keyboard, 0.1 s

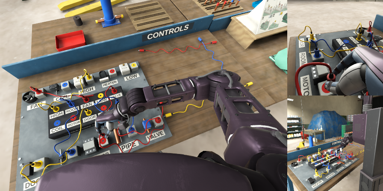R -149 500 100, -20 80 -57, -94 0 33, 4, tips 13 28 104, 13 52 105, 6 38 53, -9 36 47, -18 35 43. Base. Head 0 62. Camera 608, 0 88 47, 100 0 0

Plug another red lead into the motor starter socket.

> a4 f7 s2 x4
